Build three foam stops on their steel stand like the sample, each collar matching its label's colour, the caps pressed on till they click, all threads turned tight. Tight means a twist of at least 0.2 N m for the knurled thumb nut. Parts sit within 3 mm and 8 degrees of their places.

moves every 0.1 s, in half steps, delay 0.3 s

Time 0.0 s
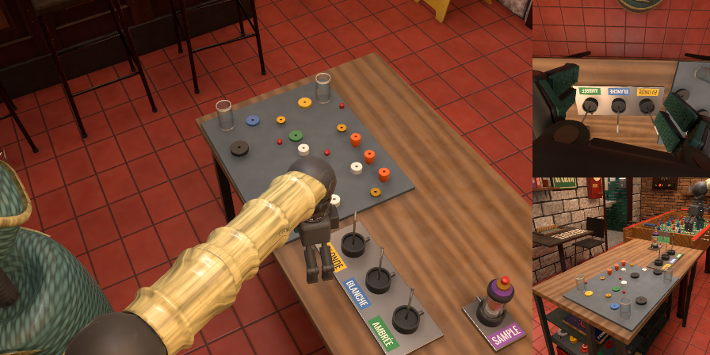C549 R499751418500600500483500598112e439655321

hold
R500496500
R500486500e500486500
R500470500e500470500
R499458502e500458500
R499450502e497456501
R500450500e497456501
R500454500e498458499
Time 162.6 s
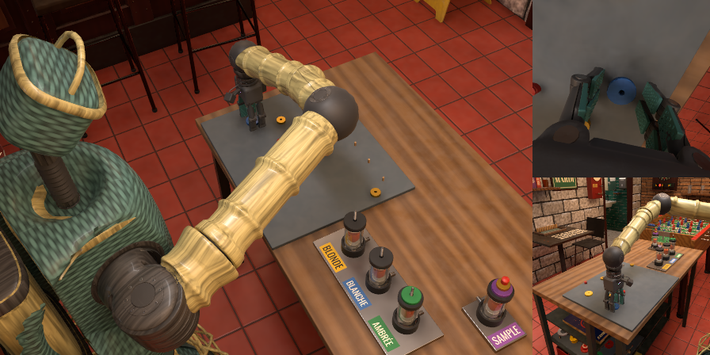C549 R461807579500600500457500590043e512711477

hold
R503482493
R508462482
R523452457e533462460
R535454433e552466440
R547460416e561462424
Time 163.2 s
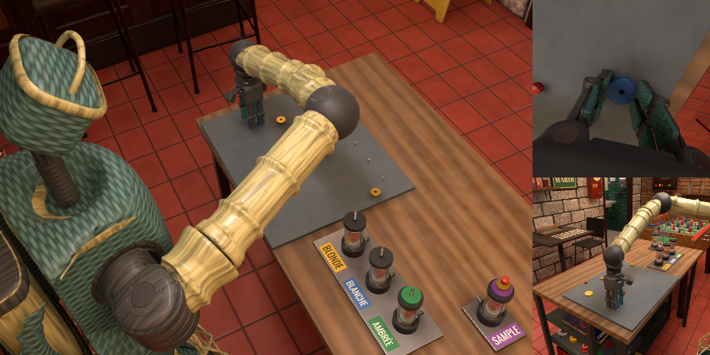C549 R462803577500600500457500590039e513707475

R550464408e559460419
R550466408e555464417
R550464408e552468414
R552464405e551468407
R552464405e547472405
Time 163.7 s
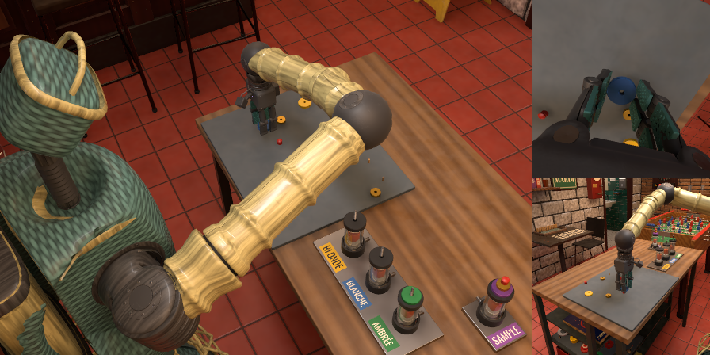C549 R473793556500600501457499590039e528697455

R551464407e541472404
R550464408e538476401
R551464407e535480398
R551466407e532482396
R551466407e527484392
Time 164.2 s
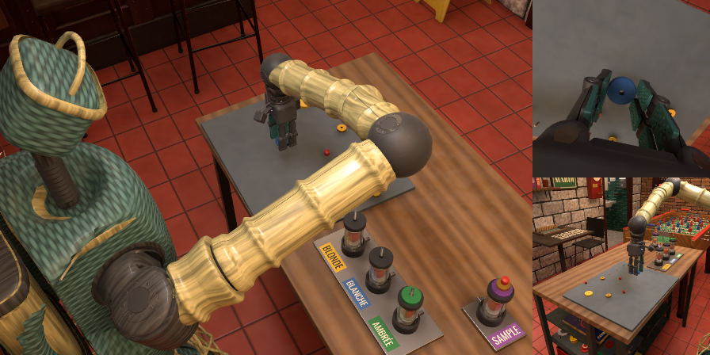C549 R487783530500600501457499590039e541689428

R551464407e521484389
R551464407e517490390
R551464407e513494388
R551466407e509498387
R551466407e504500384
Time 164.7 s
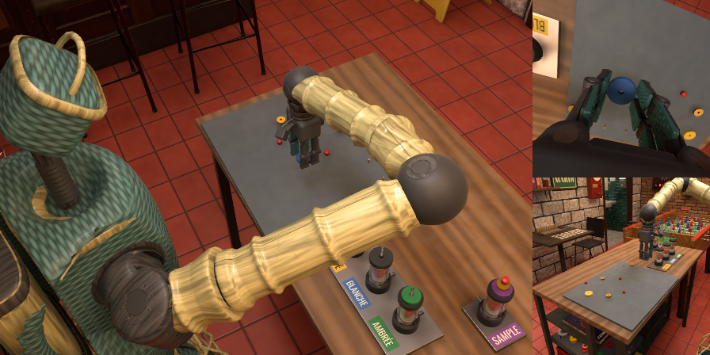C549 R501773505500600501457499590039e548685398

R551466407e500506384
R550466408e495510385
R551472407e492518388
R552482405e488526386
R553492403e483530386
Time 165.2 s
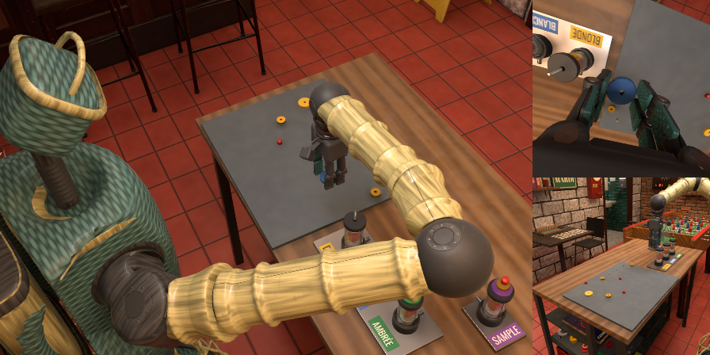C549 R515764479500600501457499590039e548686365

R553498401e481538387
R553498401e476544389
R552500405e472548397
R548504414e471546409
R540508428e474542424
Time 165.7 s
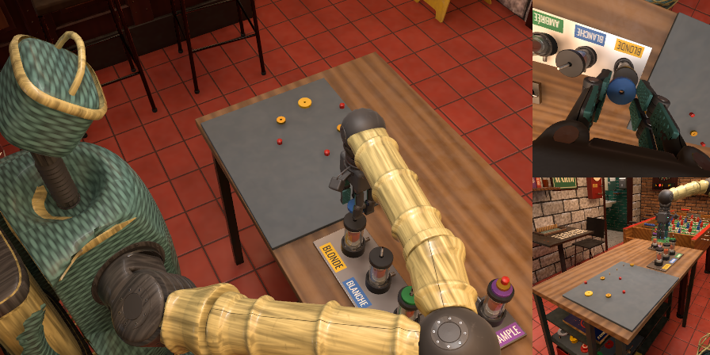C549 R529761453500600501457499590039e543695333

R528516451
R514522471
R507520488
R502514496
hold
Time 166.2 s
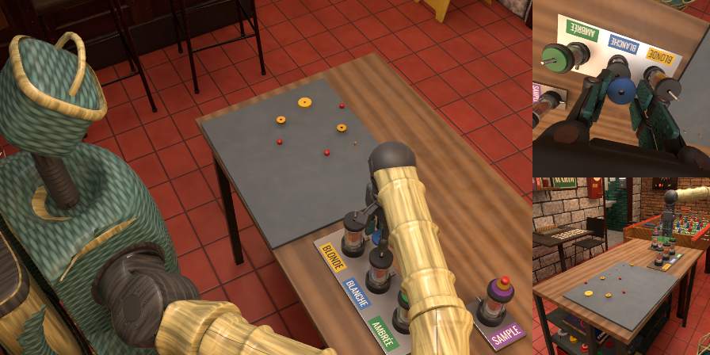C549 R538765435500600500457499590039e538706316

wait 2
R500500500
hold
R500506500
R499512502
R497520501
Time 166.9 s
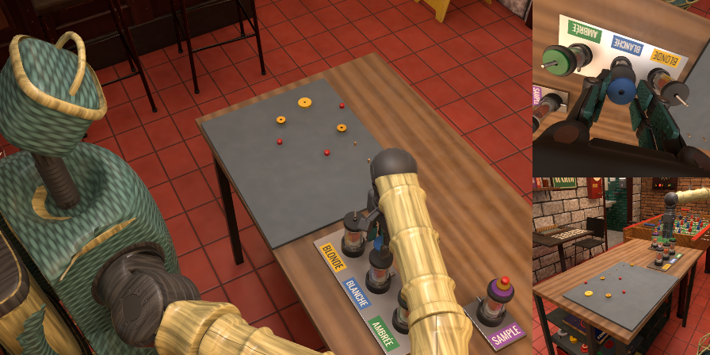C549 R538767435500600500457500590039e537706315

R497526501
R499534502
R500538500
R500532500
R499520502
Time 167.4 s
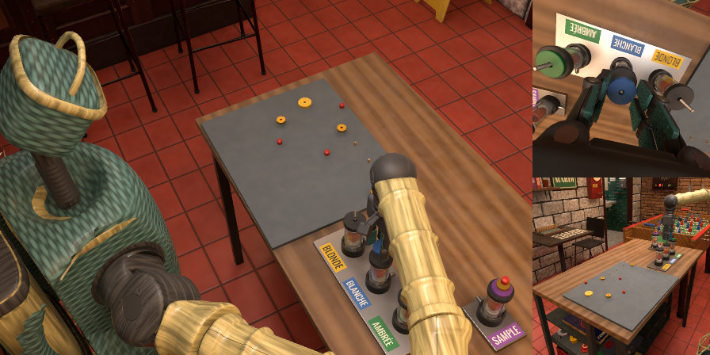C549 R538772435500600500457500590039e538708315

R499508502
hold
hold
R500502500500500500517
hold
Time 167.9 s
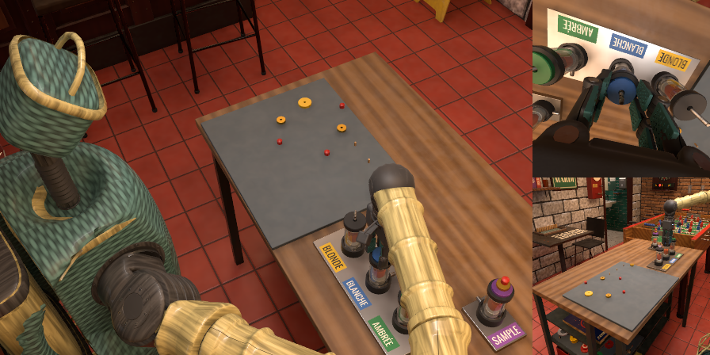C549 R538778435500600500457500590039e538709316

hold
hold
hold
hold
hold
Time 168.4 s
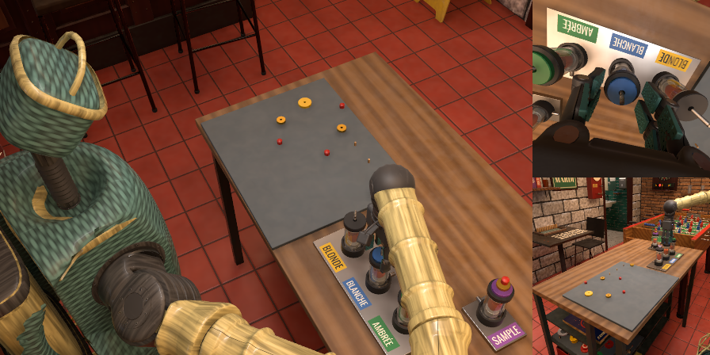C549 R538778435500600500457500590056e538709316

R497478501
R497456501498500499503e499494497
R497438507
R496434520500500500500
R488450547
R481474575
R478492597e534452599
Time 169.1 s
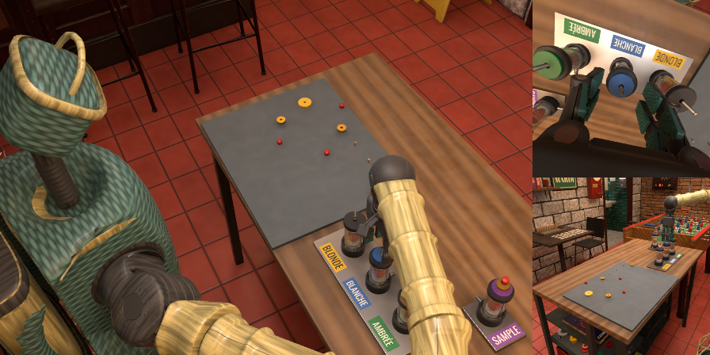C549 R538766437500600500457500590059e538705317

R474498606e533458610
R473500608e528460617
R473502608e522464616
R475508609e518472616
R475514609e515482617
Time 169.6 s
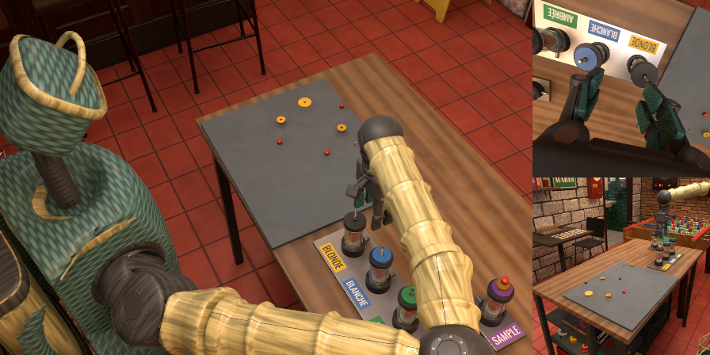C549 R533762459500600499457501590059e546692344

R475522609e511488616
R474530606e508496614
R475534605e503500610
R475534605e498504610
R475534605e494508611
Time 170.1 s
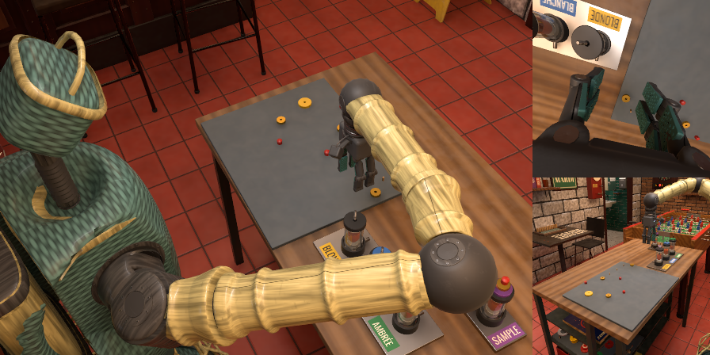C549 R526767491500600499457501590059e550687376

R475532605e491514607
R477532605e487518607
R477532605e481516605
R476534603e478522602
R475532605e476528603
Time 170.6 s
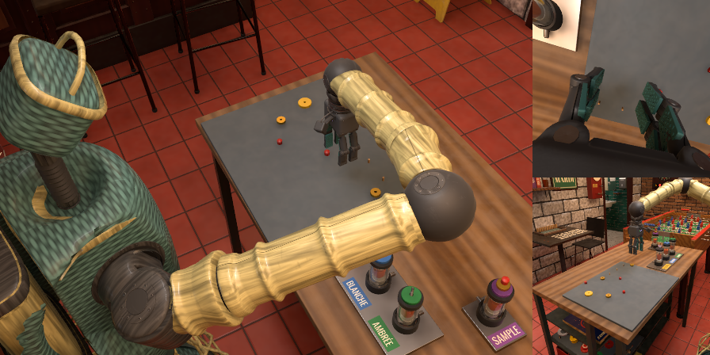C549 R519776520500600499457501590059e548690408

R477532603e471528598
R477534603e465526596
R476534603e463536597
R475534605e457536595
R477534605e451536594
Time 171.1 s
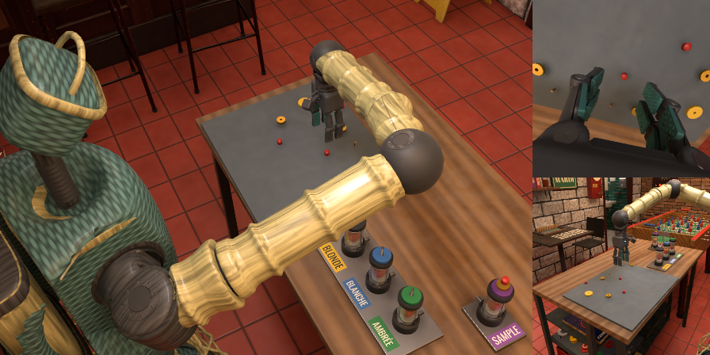C549 R513785548500600499457501590059e540697436

R477532605e447542593
R477532603e442542588
R478534602e437544586
R479532593e437548580
R483528580
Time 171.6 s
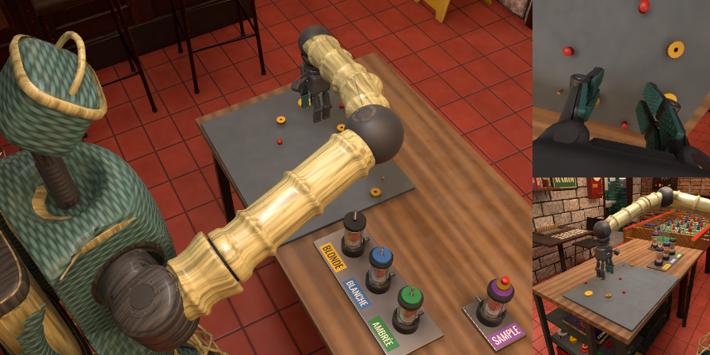C549 R506794577500600499457501590059e526708462

R489524556
R494520534
R498514519
R500508511
R500504504
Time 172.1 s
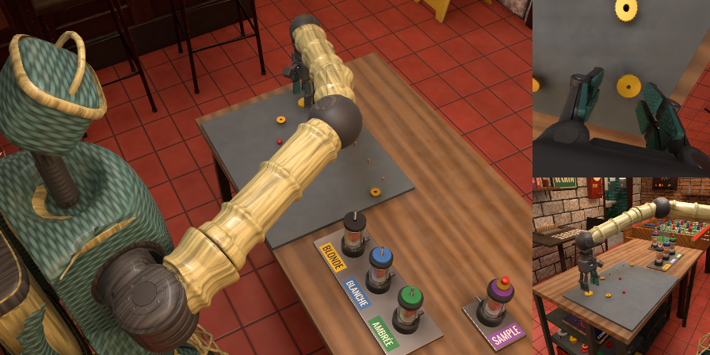C549 R502800595500600499457501590059e511718479

hold
hold
R497510497
R494520493
R496522494
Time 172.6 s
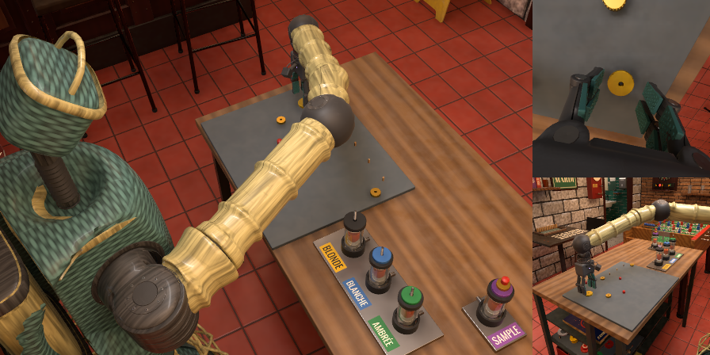C549 R502802597500600500457500590059e510719480

R499516497
R501512498e503512497
R500508500
hold
hold
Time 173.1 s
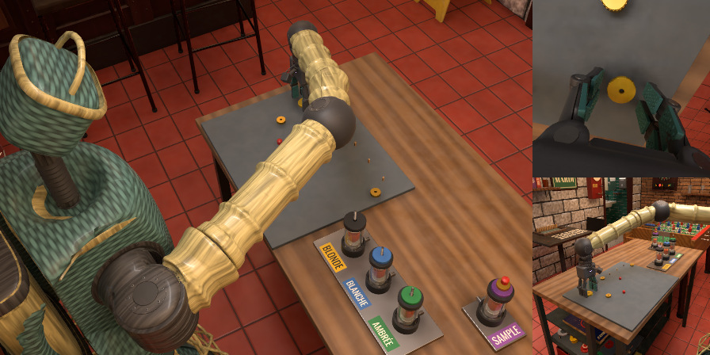C549 R501807596500600500457500590059e511721480

R498498499500500500471
hold
hold
hold
hold
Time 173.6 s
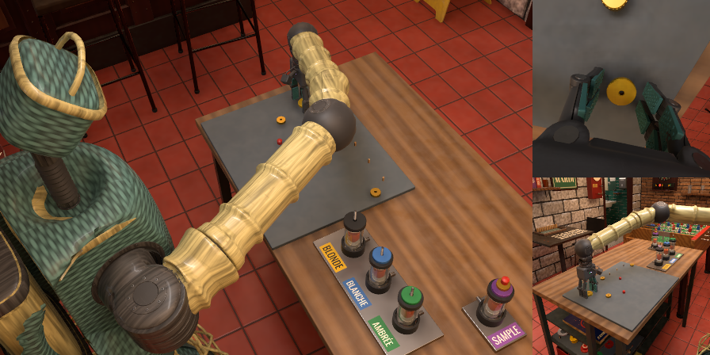C549 R501807596500600500457500590054e511721480

hold
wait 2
R501482492
R503462482
R509454454e540458456
R513458425e561456435
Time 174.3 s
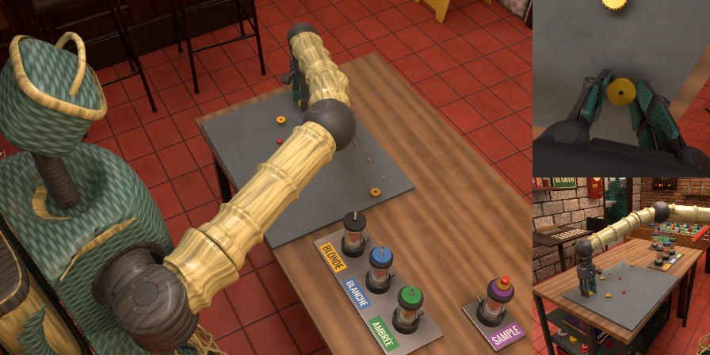C549 R501805595501600500457500590039e511720479

R519460406e570452417
R519464399e566454413
R517466399e559456412
R518466397e554456410
R521464396e550460408
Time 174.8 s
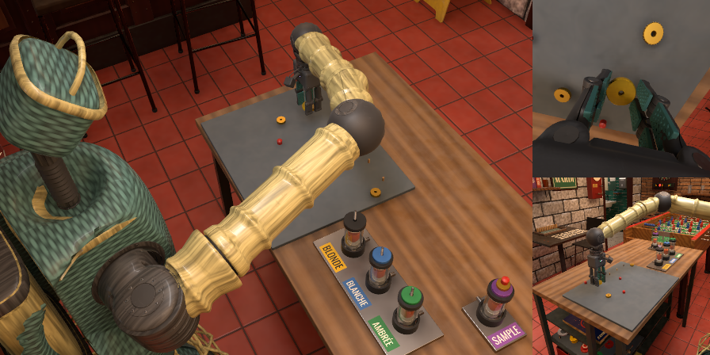C549 R505794573501600501457499590039e527707461

R520466398e546468409
R518466397e540468406
R519466395e537468405
R519464395e533472403
R518466397e527472401
